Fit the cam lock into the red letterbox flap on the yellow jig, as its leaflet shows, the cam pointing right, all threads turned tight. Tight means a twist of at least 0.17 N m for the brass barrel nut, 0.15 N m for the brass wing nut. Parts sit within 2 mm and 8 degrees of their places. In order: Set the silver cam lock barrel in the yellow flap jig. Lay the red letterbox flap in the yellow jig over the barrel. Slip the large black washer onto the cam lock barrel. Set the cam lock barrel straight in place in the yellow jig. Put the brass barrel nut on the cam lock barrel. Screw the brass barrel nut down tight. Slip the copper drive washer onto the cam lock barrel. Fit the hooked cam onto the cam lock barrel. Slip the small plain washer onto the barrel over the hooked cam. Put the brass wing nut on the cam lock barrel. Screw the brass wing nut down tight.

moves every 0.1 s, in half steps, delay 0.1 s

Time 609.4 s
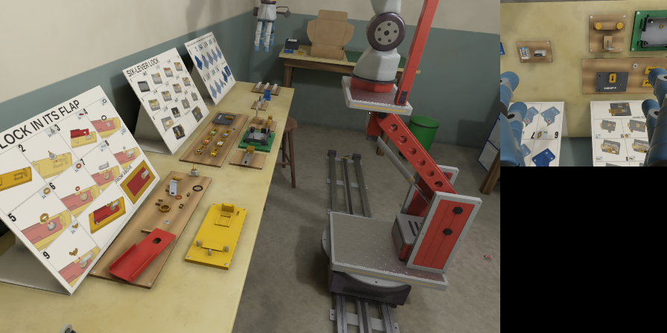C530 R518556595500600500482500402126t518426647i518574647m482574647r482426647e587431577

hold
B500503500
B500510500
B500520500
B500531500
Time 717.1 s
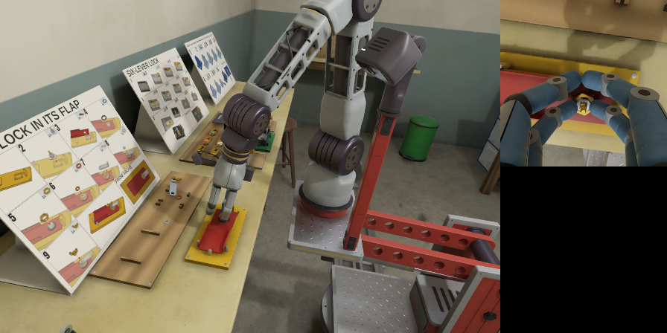C530 R489623412479598501508500600000t518492644i518505643m482514647r482486646e558503460

Rt500497501i500503502m500495498r500504499
hold
Ri500503501
Rt500497501i500504501m500497499r500502499
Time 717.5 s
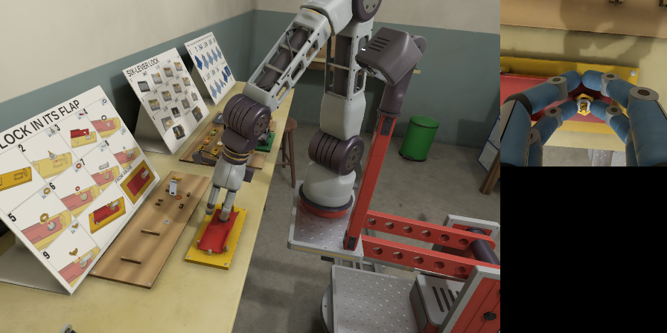C530 R489623412479598502508500600001t518489645i518507645m482514647r482486646e558503460

Rt500494501i500508501m500502499r500498499
Rt500493501i500511502m500505500r500496500
Rt500494500r500495500
Rt500497501r500497501
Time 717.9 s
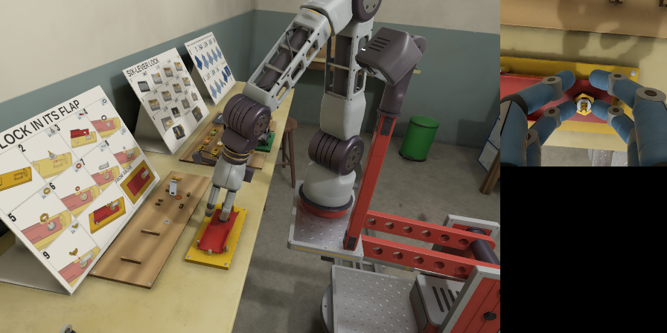C530 R489623412479598501508500600018t518482646i518517646m482517646r482483646e558503460

hold
hold
R500498500
R500492500500490500500
R503484499500478500500
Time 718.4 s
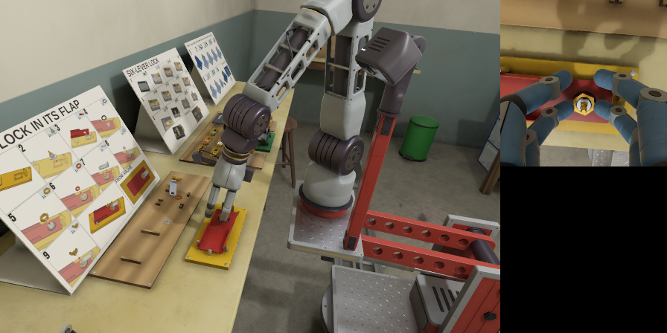C530 R489622412479598501504500600021t518481647i518519647m482519646r482481647e558503461

R505482498500458500500
R506486496501440498500
R506490496501426498500
R506490496501418498500
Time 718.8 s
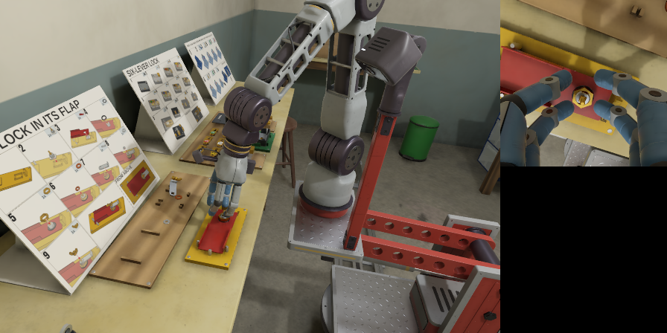C530 R490619411481598494468500595021t518481647i518519647m482519646r482481647e561502464

R507490494500416500500
R507492494500416500500
R507492494500416500500
R507492494503414499500
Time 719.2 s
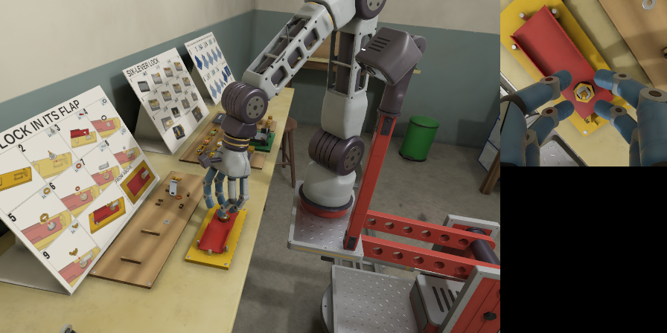C530 R492617410489598484417500555021t518481647i518519647m482519646r482481647e562502466

R507492494503414499500
R505494494501416498500
R507494494500416500500
R505494494502416501500
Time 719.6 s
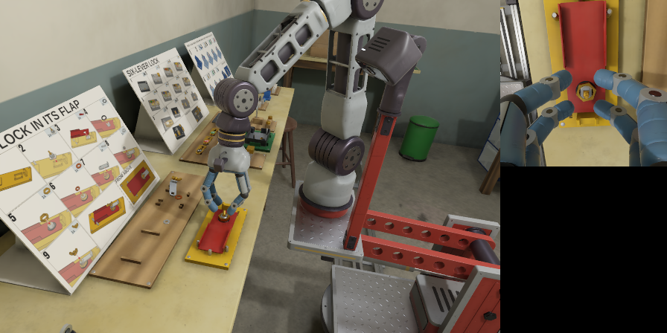C530 R494616408499598482400500507021t518481647i518519647m482519646r482481647e559502465

R507492494502422501500
R505496494502434501500
R504496495500452500500
R502498496500466500500
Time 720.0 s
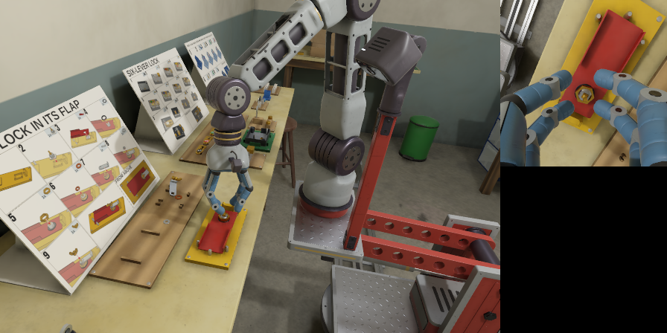C530 R495615407506598484408500461021t518481647i518519647m482519646r482481647e557502463

hold
R500500500500494500500
hold
hold
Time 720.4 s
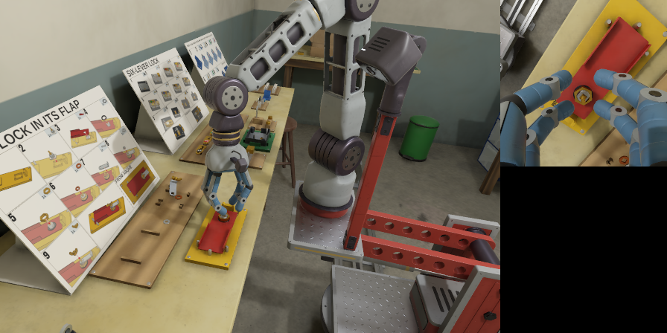C530 R495614407508598484411500454021t518481647i518519647m482519646r482481647e556503463

Rt500499500r500499500
Rt500492502i500508502m500508502r500492502
Rt500474505i500526505m500526505r500474505
Rt500457503i500544503m500541503r500457503
Rt500455497i500546497m500544498r500454497
Ri500532495m500533495r500468495
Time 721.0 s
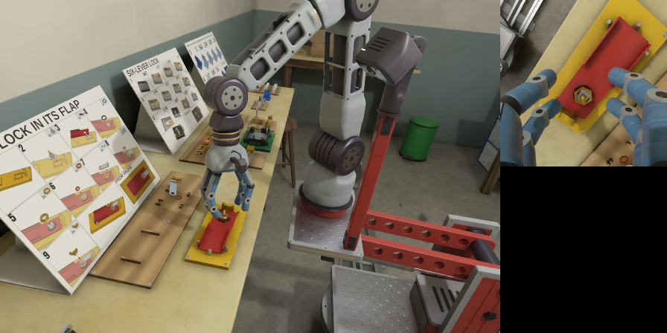C530 R495614407508598484411500454102t518440651i518558651m482556651r482442651e556503463

Rt500485495
Rt500495498i500506498r500494498
hold
hold
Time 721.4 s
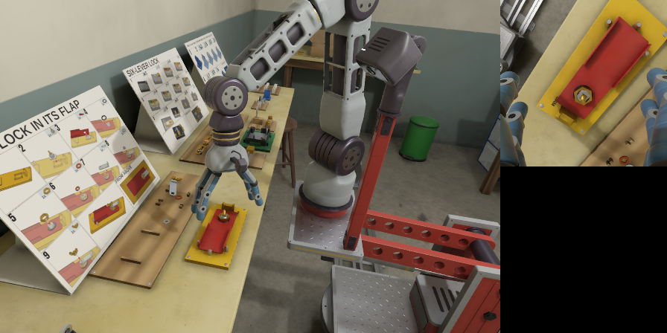C530 R495614407508598484411500454126t518426646i518573647m482573647r482427647e556503463

Rt500506500i500499500m500498500r500501500
R500502500t500511500i500495500m500495500r500505500
R500504500t500513500i500492500m500492500r500508500
R502506501t500510500i500490500m500490500r500510500
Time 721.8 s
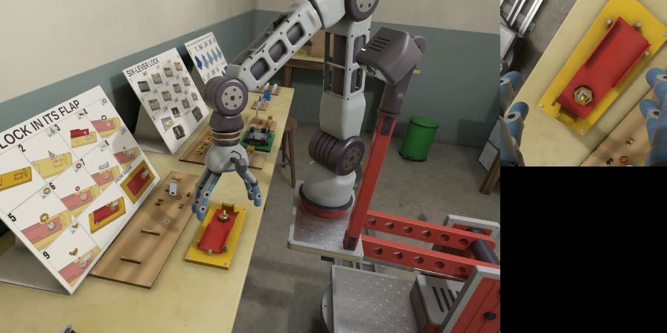C530 R495615407508598484411500454116t518436647i518568647m482568647r482431647e556503463

R502506501t500507500i500490500m500490500r500510500
R500506500t500505500i500489500m500489500r500511500
R498506499t500504500i500490500m500489500r500511500
R500506500t500504500i500489500m500489500r500511500
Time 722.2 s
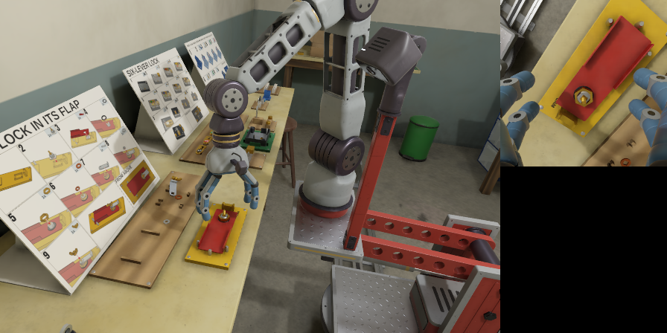C530 R495616407508598484411500454093t518445647i518554647m482554647r482446647e556503462

R500506500t500505500i500489500m500489500r500510500
R500506500t500506500i500489497m500489496r500511497
R500506500t500507500i500489492m500489491r500511492
R500506500t500508499i500489488m500489487r500511488
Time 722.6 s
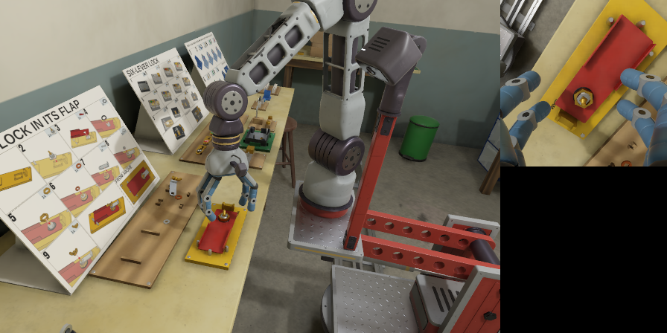C530 R495617407508598484411500454071t518452647i518539642m482539641r482461642e555503462

R500506500t500508495i500490486m500490487r500510486
R500506500t500509492i500491491m500490492r500510491
R500506500t500509489i500491495m500490496r500510495
R500506500t500509488i500490499m500491499r500510499
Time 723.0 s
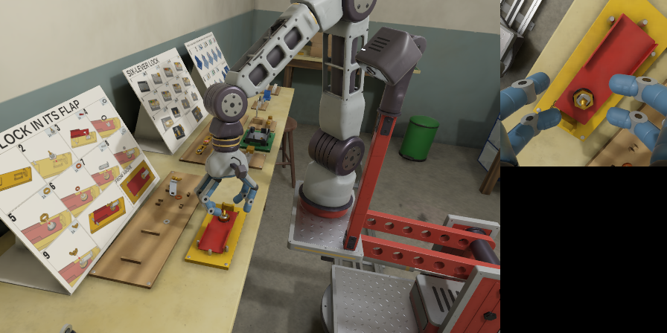C530 R495619407508598484411500454047t518464637i518528631m482526631r482473631e554503461

R500506500t500509492i500495500m500495500r500505500
R500506500t500508496i500495500m500496500r500504500
R500506500t500507499i500498500m500498500
R500504500t500506500
